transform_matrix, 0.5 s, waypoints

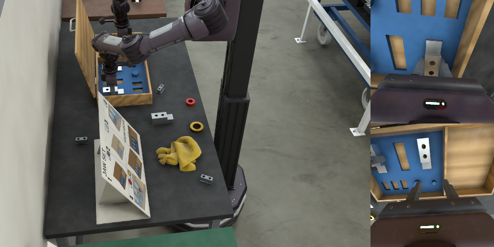R 410 -239 141, 0 1 -100, 9 -100 -1, 56. L 458 -35 36, -1 0 -100, -9 100 0, 34. Base. Camera 299 1536 1348, -9 -71 -70, -100 8 5
right matrix: 0.996 0.090 0.000 0.410 0.090 -0.996 0.005 -0.239 0.000 -0.005 -1.000 0.141; gripper: 0.056
left matrix: -0.996 -0.088 -0.009 0.458 -0.088 0.996 0.001 -0.035 0.009 0.002 -1.000 0.036; gripper: 0.034
base: 0.000 0.000 0.000

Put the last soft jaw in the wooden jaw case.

right matrix: 0.996 0.094 -0.001 0.410 0.094 -0.996 0.006 -0.238 0.000 -0.006 -1.000 0.141
left matrix: -0.996 -0.088 -0.009 0.459 -0.088 0.996 0.001 -0.035 0.009 0.002 -1.000 0.037; gripper: 0.049
